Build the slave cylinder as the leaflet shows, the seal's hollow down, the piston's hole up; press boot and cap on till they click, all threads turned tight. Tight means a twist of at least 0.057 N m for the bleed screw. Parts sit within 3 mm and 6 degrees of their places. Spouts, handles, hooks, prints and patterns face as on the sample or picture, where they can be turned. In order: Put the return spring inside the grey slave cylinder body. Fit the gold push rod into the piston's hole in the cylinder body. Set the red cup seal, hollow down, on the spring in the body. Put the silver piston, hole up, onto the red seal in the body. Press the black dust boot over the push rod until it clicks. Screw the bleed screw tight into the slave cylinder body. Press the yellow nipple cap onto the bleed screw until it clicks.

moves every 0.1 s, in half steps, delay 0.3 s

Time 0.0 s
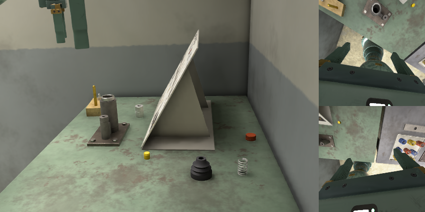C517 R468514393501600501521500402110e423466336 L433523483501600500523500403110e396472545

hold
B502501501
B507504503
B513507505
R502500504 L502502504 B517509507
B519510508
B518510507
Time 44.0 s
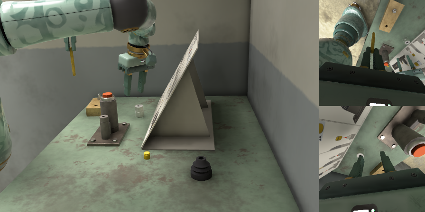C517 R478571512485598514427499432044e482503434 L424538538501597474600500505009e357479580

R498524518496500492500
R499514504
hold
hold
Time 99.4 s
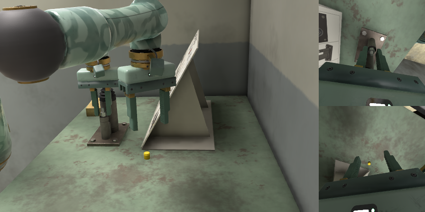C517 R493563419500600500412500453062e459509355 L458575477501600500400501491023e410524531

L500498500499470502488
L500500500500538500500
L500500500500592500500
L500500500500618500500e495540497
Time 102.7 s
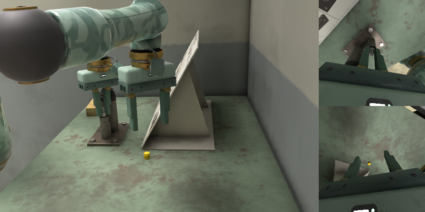C517 R493563419500600500412500453062e459510355 L458576477500600500410500455015e411520531

L498498499498622499500e494536491
L498498499498614499500
L498498499498580499500
L498498499498532499510
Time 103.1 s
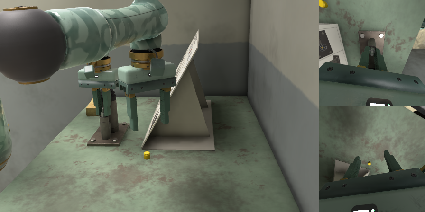C517 R493563419499600500412500453062e459510355 L458576477500600500409500542015e410527530

L498498499500464500508
L497498501500408500500
L500498500500382500500
L500500500500376500500e504474508
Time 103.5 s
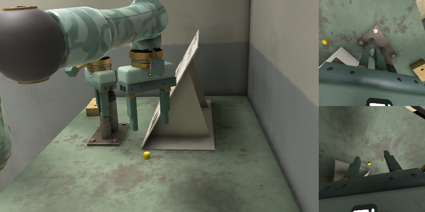C517 R493563419500600500412500453062e459509355 L458576477500600500447500585024e409531529

L500500500500376500500
L497500501500378500500
L499498502500378500500
L499498502500384500500
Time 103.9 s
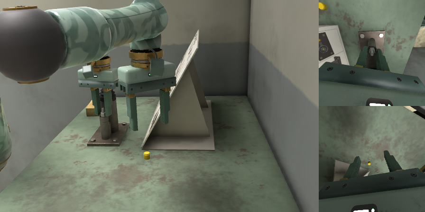C517 R493563419500600500412500453062e459510355 L458575477500600500403500524023e410526530

L500498500500420500500
L500498500500470500488
L498500499499536502500
L498500499499592502500
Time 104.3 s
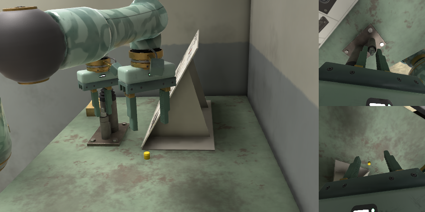C517 R493563419500600500412500453062e459510355 L458576477500600500419501441023e411519532

L498500499498618499500
L498500499498624499500e495542497
L498498499500624500500
L498498499500624500500
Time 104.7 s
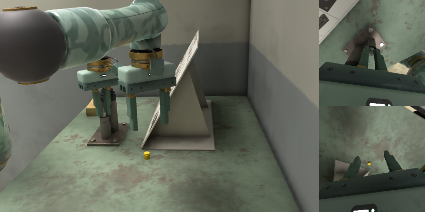C517 R493563419500600500412500453062e459510355 L458576477500600500411500455015e411520531

L498498499500624500500
L498498499500616500500
L498498499500578500500
L498498499500530500510
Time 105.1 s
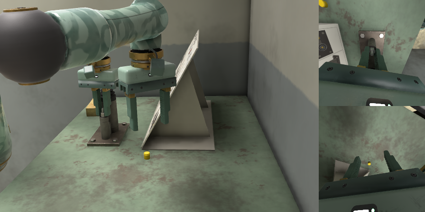C517 R493563419499600500412500453062e459510355 L458576477500600500409500542015e410527530

L498498499500464500508e499498502
L499498502500408500500
L499500502500382500500
L500500500500378500500
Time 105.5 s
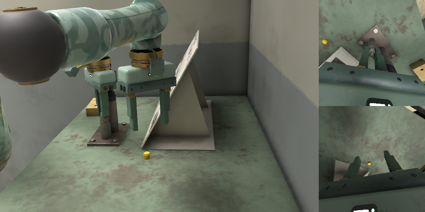C517 R493563419500600500412500453062e459510355 L458576477500600500446500584026e409531529

L500500500500378500500
L499500502500376500500
L497500501499376502500
L499498502500384500500
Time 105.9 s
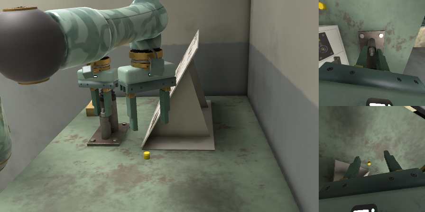C517 R493563419500600500412500453062e459510355 L458576477500600500403500525023e410526531

L500498500500422500500
L498498499500462500500
hold
L499498502500496500500
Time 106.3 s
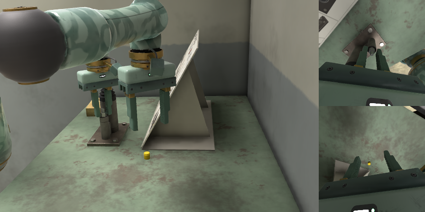C517 R493563419500600500412500453062e459510355 L458576477500600500420500441023e411518532

Le500508500
hold
L498500499
L498500499500510500487
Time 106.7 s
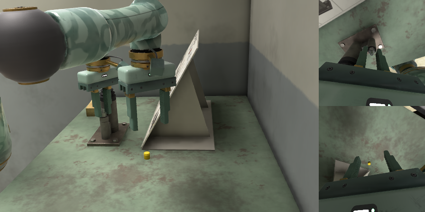C517 R493563419500600500412500453062e459510355 L458576477500600500431500427023e411517532

L498500499500550500500
L500498500500596500500
L500498500500618500500
L498498499500618500500
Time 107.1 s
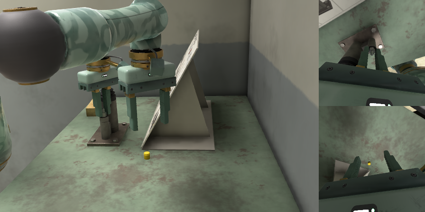C517 R493563419500600500412500453062e459510355 L458576477500600500430500429014e411518532

L498498499500486500500
L498500499500438500500
hold
hold
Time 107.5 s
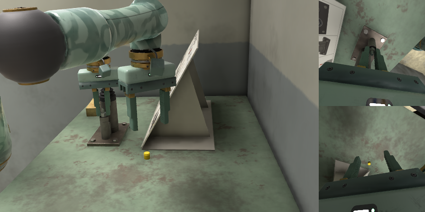C517 R493563419500600500412500453062e459510355 L458576477500600500400500496016e411524531

hold
L498500499500530500500
L499500497500558500500
L499500497500570500500
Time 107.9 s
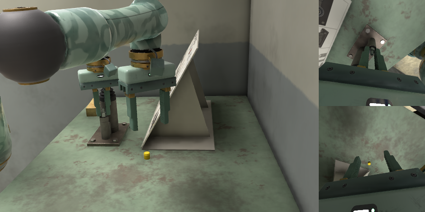C517 R493563419500600500412500453062e459510355 L458576477500600500405500469015e411521531

L499500497500572500500
L499500497500574500500
L498500499500570500500e495526497
L499500502498544499500
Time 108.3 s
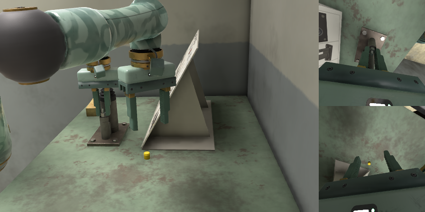C517 R493563419500600500412500453062e459510355 L458576477500600501400500508016e411524531

hold
hold
hold
hold
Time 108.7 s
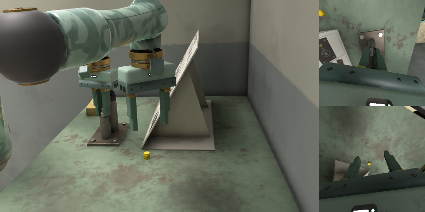C517 R493563419500600500412500453062e459510355 L458576476500600500411500546015e410528530

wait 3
L499500502502520501500
L499500502500540500500
L500500500500548500500
L500500500500544500500
L498500499500528500500
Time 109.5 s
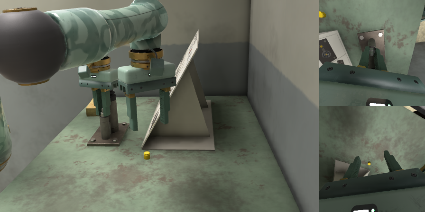C517 R493563419500600500412500453062e459510355 L458576477500600500413500550015e410528530

hold
L498500499500504500500
hold
L498500499500502500511
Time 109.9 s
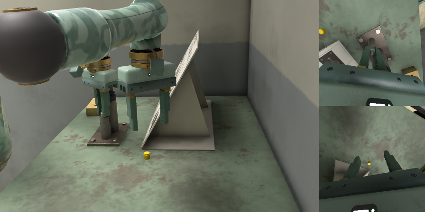C517 R493563419500600500412500453062e459510355 L458576477500600500431500572014e410530530

hold
L498500499500502500500
hold
hold
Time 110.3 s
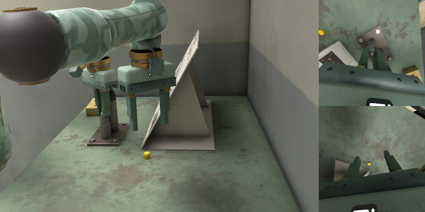C517 R493563419500600500412500453062e459510355 L458576477500600500432500573025e410530529

R499502502 L499490502
R498504506500502500470 L499476502
R498508513500506500500 L494458505500498500500
R496514519500508500500 L482444512500494500500
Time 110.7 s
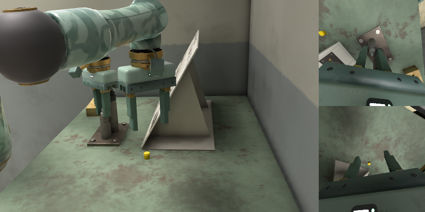C517 R493563419500600500412500453062e459510355 L458576477500600500432500573025e410530529

R497520525500510500500 L462436527500486500500
R496524531500512500500 L447434546500476500500
R494530537500516500500 L446438565499468502500
R492536543501520498500 L456444579501462503500
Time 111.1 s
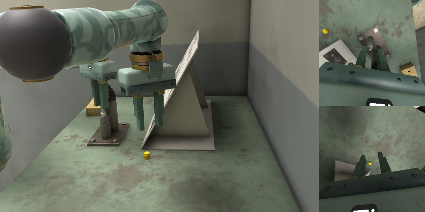C517 R493565421499600500410500456032e461509356 L456568478500600500431500572025e410524532

R493540546501522498500 L477452591501460503500e459456574
R491542545500522500500 L496460599501458503500
R491542542500522500500 L507466604499456502500
R487540540500522500500 L510470606500456500500
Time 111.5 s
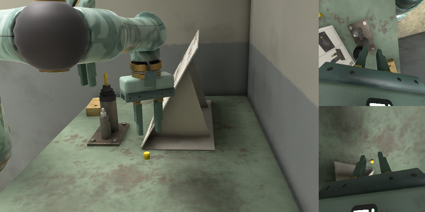C517 R492572429499600500406499467032e466508362 L446555490501600500417501556025e405512548

R488536535501522498500 L508472605502458501500
R490530529501518498500 L510474602502458501500
R493522524501514498500 L510482589500464500500
R494518520500512500500 L510488574500470500500
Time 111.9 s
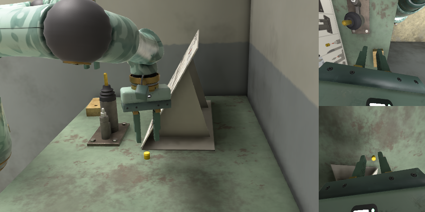C517 R490581438499600500401499483032e473508370 L447548511501600500404501528025e396505561

R495512514500508500500 L506494552502480501500
R497506508500504500500 L503496531502488501500
L503498514
L501500503500498500500
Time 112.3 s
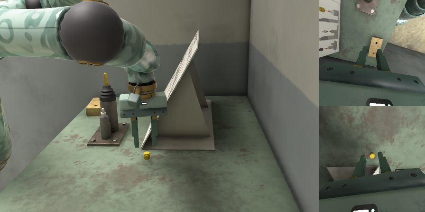C517 R488586444500600500400500495032e476509376 L449543530500600499400500501025e389502568

hold
L498500499
hold
hold
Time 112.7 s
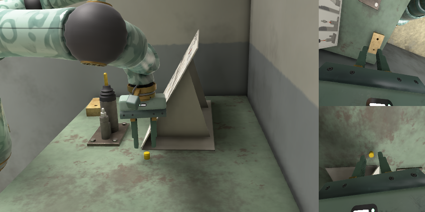C517 R488587445500600500400500496032e477510377 L450543535500600500400500495025e388501569

R498500499 L498498499
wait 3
R502510504
R503520509
R502528508
R499530504
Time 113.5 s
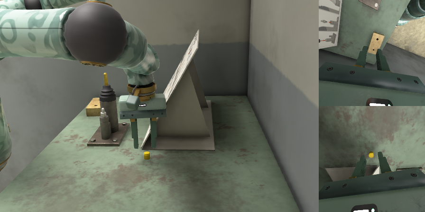C517 R488588445500600500400500496032e476510377 L449543535500600500400500495025e387501569

R499524502
R500514500
R500506500
hold
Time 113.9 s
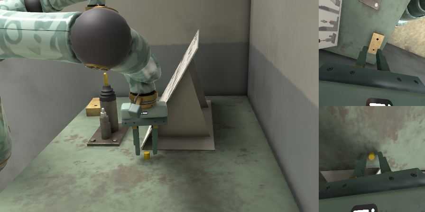C517 R488594446499600499400499496032e478512380 L449543535500600500400500495025e387501569

hold
R498498499501502498480
hold
R500498500500500500500
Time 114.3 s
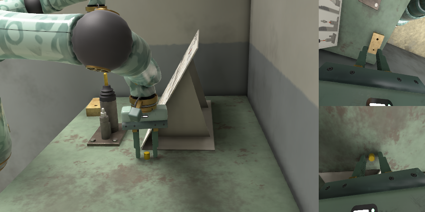C517 R489595446500600500400500496032e478513380 L449543535500600500400500495025e387501569

R500500500
hold
hold
R497490498
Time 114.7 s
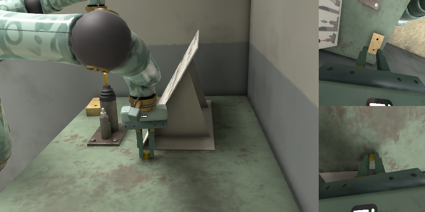C517 R489595446500600500400500497014e478513380 L449543535500600500400500495025e387501569

R491478496500498500500
R475458497500494500500
R457444502500488500500 L498498499
R443434519500482500500e502470504
R439428540500476500500
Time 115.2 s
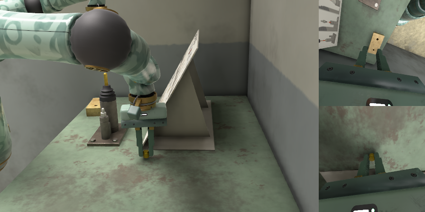C517 R488593446500600500400500496014e477512379 L449543535500600500400500495025e387501569

R438428559499470502500
R440432570499466502500
R442438574500462500500
R444444575502460501500
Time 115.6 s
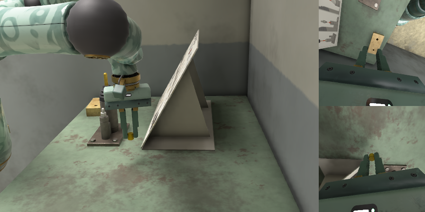C517 R477580450501600500401501484014e478506380 L449543534500600500400500495025e388501569

R448460573501462503500
R453480565501468503500
R466496547502478501500
R479504527500486500500
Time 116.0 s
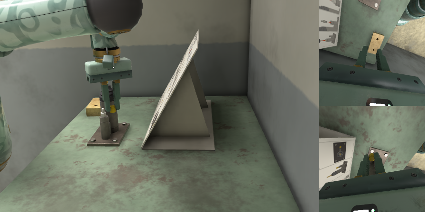C517 R465566465501600500409501458014e483499396 L449543534500600500400500495025e388501569

R490504510
hold
R498500499502500501500
hold
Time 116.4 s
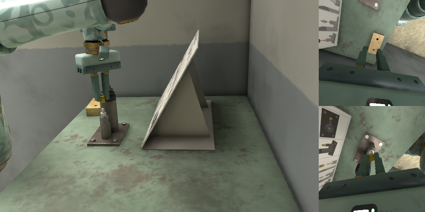C517 R458564476500600500418500443014e484497409 L449543535500600500400500495025e388501569

R500500500
R500508500
R502516501
R502518501
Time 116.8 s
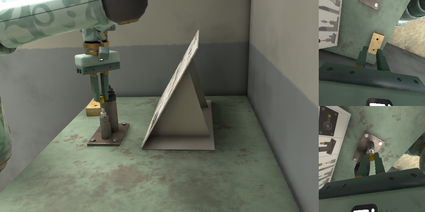C517 R457565476499600500419500442014e484497410 L449543534500600500400500495025e388501569

R500516500
R500514500
R498514499501500498496
R498516499
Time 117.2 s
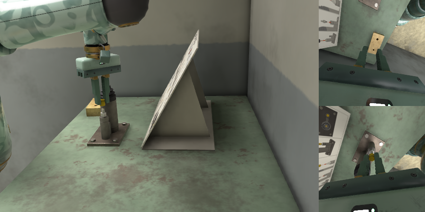C517 R458568476499600500418499442014e484499410 L449543535500600500400500495025e388501569

R498518499
R500520500
R500520500
R500522500
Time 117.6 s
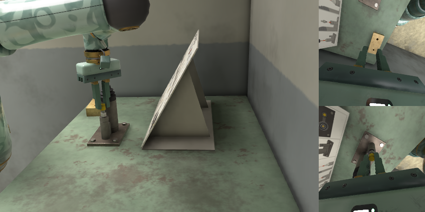C517 R458571476500600500418500442014e485501411 L449543534500600500400500495025e388501569

R500522500499500502500
hold
hold
R499526497499500502492
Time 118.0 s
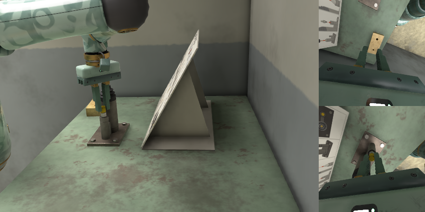C517 R458572476501600501418501442014e485501411 L449543534500600500400500495025e388501569

R501530498
R501536498
R499540497
hold
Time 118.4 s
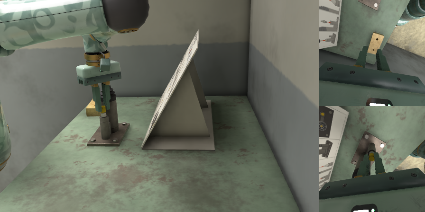C517 R458572476500600501418501442014e485502411 L449543534500600500400500495025e388501569

R500538500499500502500
hold
hold
R498522499
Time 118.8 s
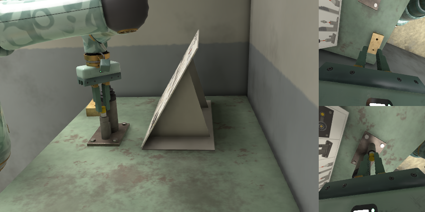C517 R458572476501600501418501442014e485502411 L449543534500600500400500495025e388501569

R498508499
R498504499
R498504499500500500510
hold
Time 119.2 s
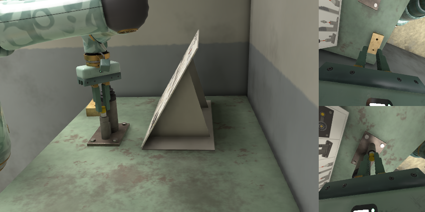C517 R458572476501600501418501442014e485502411 L449543534500600500400500495025e388501569

hold
hold
R500498500
R500490500
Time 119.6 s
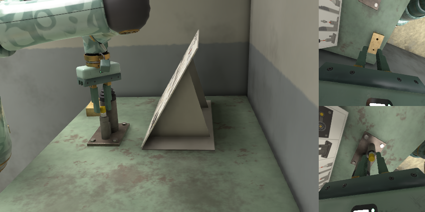C517 R458573476500600501419501442024e485502411 L449543534500600500400500495025e388501569

R500476500e498480496
R501456498
R507438497
R531432487
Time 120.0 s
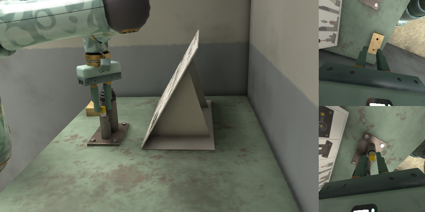C517 R458572476500600500418500442024e485501411 L449543535500600500400500495025e388501569

R556434475
R571442459
R573452443499500502536
R560456427
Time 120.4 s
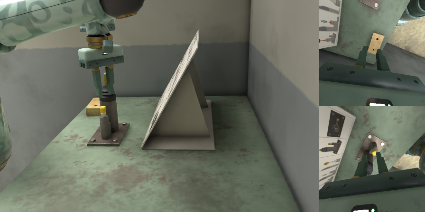C517 R462559474500600501419501442024e483494407 L449543535500600500400500495025e388501569

R542458417
R522464418
R510474429
R502488451
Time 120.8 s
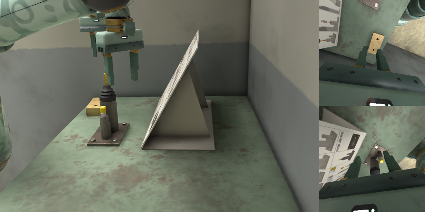C517 R476548462499600501419500442060e480491391 L449543535500600500400500495025e388501569

R500498471
R499502487
R499500494
hold
